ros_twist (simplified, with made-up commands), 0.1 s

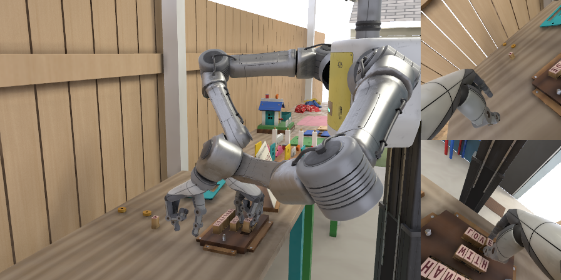R 378 13 54, 9 -4 -100, -92 38 -10, 6, tips 16 35 134, 17 66 135, 7 48 68, -11 47 60. L 544 198 114, 0 0 -100, -88 48 0, 24, tips 14 -23 135, 17 -79 136, 7 -47 80, -11 -44 71. Base. Camera 448 1145 543, 3 -98 -21, -100 -3 -1

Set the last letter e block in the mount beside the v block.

right_twist: {linear: {x: -0.011, y: 0.011, z: -0.002}, angular: {x: 0.00, y: 0.00, z: 0.00}}
right_gripper: {position: 0.000}
right_thumb: {thumb_x: 0.000, thumb_y: 0.000, thumb_z: 0.000}
right_index: {index_x: 0.000, index_y: 0.000, index_z: 0.000}
right_middle: {middle_x: 0.000, middle_y: 0.000, middle_z: 0.000}
right_ring: {ring_x: 0.000, ring_y: 0.000, ring_z: 0.000}
left_twist: {linear: {x: 0.000, y: 0.000, z: 0.000}, angular: {x: 0.00, y: 0.00, z: 0.00}}
left_gripper: {position: 0.024}
left_thumb: {thumb_x: 0.000, thumb_y: 0.000, thumb_z: 0.000}
left_index: {index_x: 0.000, index_y: 0.000, index_z: 0.000}
left_middle: {middle_x: 0.000, middle_y: 0.000, middle_z: 0.000}
left_ring: {ring_x: 0.000, ring_y: 0.000, ring_z: 0.000}
cmd_vel: {linear: {x: 0.000, y: 0.000}, angular: {z: 0.00}}
